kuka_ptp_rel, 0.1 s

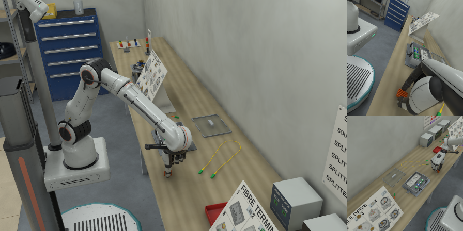R joints 45 25 99 -2 99 -161, 434 -244 22, -10 3 -99, 23 97 0, 7, tips 21 45 177, 22 86 179, 9 62 105, -14 57 94, -30 56 85. Torso joints 405. Base. Camera 189 -1406 952, 21 85 -48, 97 -25 -4

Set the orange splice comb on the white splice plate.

GRIP(0.0)
SET_thumb({thumb_x 0.8, thumb_y 4.3, thumb_z -0.8})
SET_index({index_x 0.9, index_y -3.7, index_z -1.7})
SET_middle({middle_x 0.1, middle_y -0.1, middle_z -2.1})
SET_ring({ring_x 0.1, ring_y -0.4, ring_z -1.3})
SET_little({little_x 0.5, little_y 0.1, little_z -1.5})
